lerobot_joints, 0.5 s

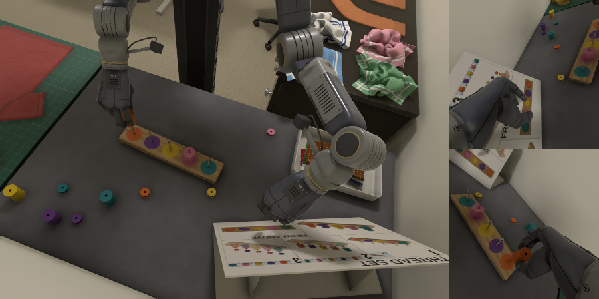R joints 32 -13 -46 112 -12 -64 3, 407 -95 110, 3 0 -100, 99 14 3, 23, tips 15 26 124, 25 64 125, 6 65 125, -10 43 56, -22 42 51. L joints 27 51 -13 46 41 -86 -65, 599 307 147, -11 2 -99, -64 76 8, 14, tips 15 -26 125, 15 -67 125, 6 -43 74, -10 -40 66, -21 -39 59. Torso joints 716. Base. Camera 819 173 740, -50 1 -87, -14 99 9
{"right_j1.pos": 32.0, "right_j2.pos": -12.9, "right_j3.pos": -46.1, "right_j4.pos": 112.2, "right_j5.pos": -11.8, "right_j6.pos": -64.0, "right_j7.pos": 3.2, "right_grip.pos": 24, "right_thumb_x.pos": 14.9, "right_thumb_y.pos": 26.5, "right_thumb_z.pos": 123.8, "right_index_x.pos": 24.6, "right_index_y.pos": 63.8, "right_index_z.pos": 124.8, "right_middle_x.pos": 6.1, "right_middle_y.pos": 64.8, "right_middle_z.pos": 124.9, "right_ring_x.pos": -9.9, "right_ring_y.pos": 42.8, "right_ring_z.pos": 55.6, "right_little_x.pos": -21.8, "right_little_y.pos": 41.6, "right_little_z.pos": 50.9, "left_j1.pos": 26.7, "left_j2.pos": 50.5, "left_j3.pos": -12.7, "left_j4.pos": 46.4, "left_j5.pos": 40.9, "left_j6.pos": -86.4, "left_j7.pos": -65.3, "left_grip.pos": 14, "left_thumb_x.pos": 15.4, "left_thumb_y.pos": -26.5, "left_thumb_z.pos": 124.6, "left_index_x.pos": 15.1, "left_index_y.pos": -67.2, "left_index_z.pos": 125.1, "left_middle_x.pos": 6.3, "left_middle_y.pos": -43.4, "left_middle_z.pos": 74.0, "left_ring_x.pos": -9.6, "left_ring_y.pos": -40.3, "left_ring_z.pos": 65.7, "left_little_x.pos": -21.1, "left_little_y.pos": -39.1, "left_little_z.pos": 59.3, "t1.pos": 716.4, "forward.pos": 0.0, "left.pos": 0.0, "turn_left.pos": 0.0}

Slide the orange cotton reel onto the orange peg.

{"right_j1.pos": 31.9, "right_j2.pos": -13.5, "right_j3.pos": -45.5, "right_j4.pos": 110.8, "right_j5.pos": -11.9, "right_j6.pos": -62.1, "right_j7.pos": 2.9, "right_grip.pos": 8, "right_thumb_x.pos": 16.9, "right_thumb_y.pos": 50.5, "right_thumb_z.pos": 115.8, "right_index_x.pos": 22.4, "right_index_y.pos": 52.3, "right_index_z.pos": 121.0, "right_middle_x.pos": 5.7, "right_middle_y.pos": 52.8, "right_middle_z.pos": 119.9, "right_ring_x.pos": -10.0, "right_ring_y.pos": 42.7, "right_ring_z.pos": 55.7, "right_little_x.pos": -21.1, "right_little_y.pos": 40.8, "right_little_z.pos": 51.7, "left_j1.pos": 26.7, "left_j2.pos": 50.5, "left_j3.pos": -12.7, "left_j4.pos": 46.4, "left_j5.pos": 40.9, "left_j6.pos": -86.4, "left_j7.pos": -65.3, "left_grip.pos": 15, "left_thumb_x.pos": 15.3, "left_thumb_y.pos": -26.6, "left_thumb_z.pos": 124.6, "left_index_x.pos": 14.9, "left_index_y.pos": -67.2, "left_index_z.pos": 125.1, "left_middle_x.pos": 6.1, "left_middle_y.pos": -43.4, "left_middle_z.pos": 74.1, "left_ring_x.pos": -9.6, "left_ring_y.pos": -40.4, "left_ring_z.pos": 65.8, "left_little_x.pos": -20.6, "left_little_y.pos": -39.1, "left_little_z.pos": 59.4, "t1.pos": 716.4, "forward.pos": -0.1, "left.pos": 0.0, "turn_left.pos": 0.0}
